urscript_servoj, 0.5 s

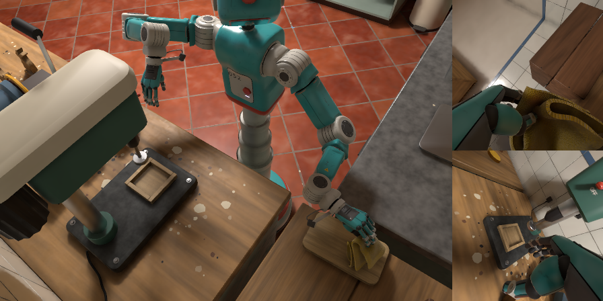R joints 105 58 -67 128 -94 87 -131, 310 -111 216, 0 0 -100, 93 37 0, 51, tips 9 1 82, 14 62 83, 3 61 82, -8 62 81, -18 61 71. L joints 10 53 7 87 -32 -72 79, 319 525 100, 16 75 -65, -13 -63 -76, 4, tips 7 -27 81, 15 -41 83, 3 -42 84, -9 -37 82, -18 -36 72. Torso joints 367. Camera 711 479 900, -43 -39 -82, -60 80 -7
servoj([1.8375, 1.0140, -1.1677, 2.2344, -1.6349, 1.5249, -2.2850]) # right
rq_move(51) # right
set_thumb([0.009, 0.001, 0.082]) # right
set_index([0.014, 0.062, 0.083]) # right
set_middle([0.003, 0.061, 0.082]) # right
set_ring([-0.008, 0.062, 0.081]) # right
set_little([-0.018, 0.061, 0.071]) # right
servoj([0.1724, 0.9227, 0.1262, 1.5267, -0.5535, -1.2652, 1.3818]) # left
rq_move(237) # left
set_thumb([0.007, -0.027, 0.081]) # left
set_index([0.015, -0.041, 0.083]) # left
set_middle([0.003, -0.042, 0.084]) # left
set_ring([-0.009, -0.037, 0.082]) # left
set_little([-0.018, -0.036, 0.072]) # left
set_torso([0.367])

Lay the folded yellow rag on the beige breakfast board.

servoj([1.8336, 1.0156, -1.1697, 2.2370, -1.6387, 1.5216, -2.2844]) # right
set_thumb([0.010, 0.001, 0.082]) # right
set_little([-0.018, 0.062, 0.071]) # right
servoj([0.1080, 0.8669, 0.1098, 1.6349, -0.5346, -1.3654, 1.3870]) # left
rq_move(255) # left
set_thumb([0.012, -0.044, 0.073]) # left
set_index([0.013, -0.028, 0.078]) # left
set_middle([0.003, -0.034, 0.080]) # left
set_ring([-0.008, -0.034, 0.081]) # left
set_torso([0.368])
